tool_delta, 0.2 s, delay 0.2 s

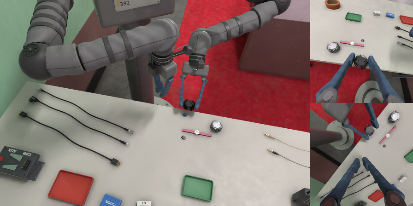R 10 662 523, 0 100 1, 58 0 -82, 9. L 120 765 534, -17 67 -72, -97 0 23, 44. Camera 820, -2 82 58, 100 2 0

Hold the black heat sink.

R535524543499500542501 L439507510500500500490
